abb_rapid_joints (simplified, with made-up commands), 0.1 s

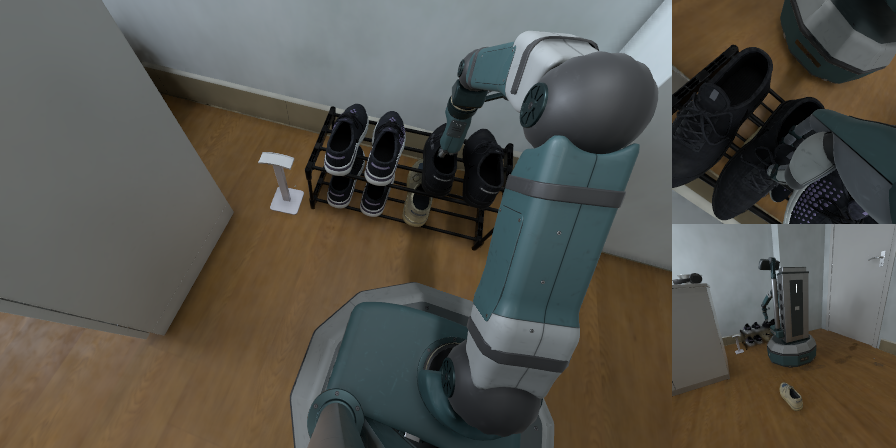R joints -12 38 88 53 -169, 636 98 332, 62 1 -79, -79 -1 -62, 16, tips 15 30 124, 21 60 125, 4 62 125. Torso joints 16. Base. Head 20 63. Camera 0 195 948, 43 15 -89, 34 -94 0
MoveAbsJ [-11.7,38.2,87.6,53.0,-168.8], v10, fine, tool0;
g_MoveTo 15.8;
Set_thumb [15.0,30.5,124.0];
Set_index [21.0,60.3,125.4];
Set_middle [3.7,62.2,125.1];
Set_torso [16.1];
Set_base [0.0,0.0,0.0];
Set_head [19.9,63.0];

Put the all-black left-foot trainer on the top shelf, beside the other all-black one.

g_MoveTo 14.9;
Set_thumb [15.0,29.5,124.0];
Set_index [21.0,61.3,125.4];
Set_middle [3.7,63.2,125.1];
